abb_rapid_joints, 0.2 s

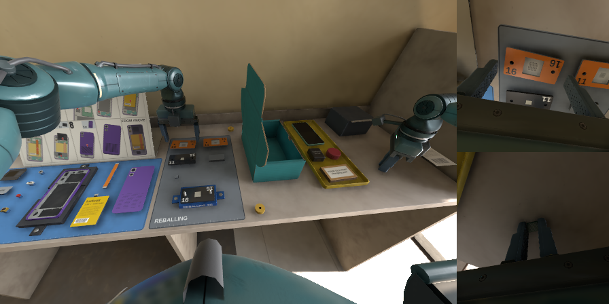R joints 113 76 -125 78 97 -79 -48, 431 -550 812, 0 -1 -100, 74 -67 1, 16. L joints 103 8 -124 50 121 -76 30, 606 110 842, 0 1 -100, -8 -100 -1, 99. Torso joints 277. Base. Head -6 42. Camera 112 -8 1211, 74 -7 -67, -10 -99 0
T_ROB_R: MoveAbsJ [112.7,76.4,-124.7,78.4,97.2,-78.8,-48.2], vmax, fine, tool0;
T_ROB_R: g_MoveTo 15.6;
T_ROB_L: MoveAbsJ [103.4,8.1,-123.6,49.9,120.8,-76.5,29.5], vmax, fine, tool0;
T_ROB_L: g_MoveTo 99.3;
Set_torso [276.6];
Set_base [0.0,0.0,0.0];
Set_head [-5.7,42.4];

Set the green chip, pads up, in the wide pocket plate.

T_ROB_R: MoveAbsJ [112.8,76.7,-124.6,78.7,96.9,-79.0,-48.2], vmax, fine, tool0;
T_ROB_R: g_MoveTo 11.6;
T_ROB_L: MoveAbsJ [103.5,8.1,-123.6,49.9,120.8,-76.5,29.5], vmax, fine, tool0;
Set_base [-0.1,0.0,0.0];
Set_head [-5.8,42.3];
